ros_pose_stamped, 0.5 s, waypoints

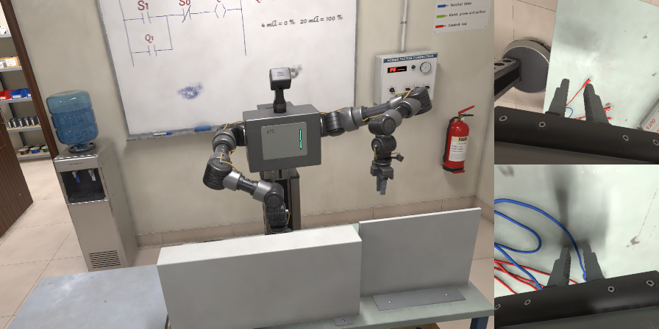R 538 -102 23, 17 3 -99, -18 98 0, 21. L 400 360 211, 0 0 -100, 100 0 0, 24. Base. Camera 1724 -261 960, -92 4 -39, 8 99 -9
right_pose: {position: {x: 0.5376, y: -0.1017, z: 0.0228}, orientation: {x: -0.091, y: 0.992, z: 0.007, w: 0.084}}
right_gripper: {position: 0.0208}
left_pose: {position: {x: 0.4001, y: 0.3602, z: 0.2115}, orientation: {x: -0.707, y: -0.707, z: 0.001, w: 0.001}}
left_gripper: {position: 0.0245}
base: {forward: 0.0000, left: 0.0000, turn_left: 0.000}

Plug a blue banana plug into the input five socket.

right_pose: {position: {x: 0.5381, y: -0.1017, z: 0.0135}, orientation: {x: -0.093, y: 0.992, z: 0.007, w: 0.085}}
left_pose: {position: {x: 0.3998, y: 0.3604, z: 0.2115}, orientation: {x: -0.707, y: -0.707, z: 0.001, w: 0.001}}
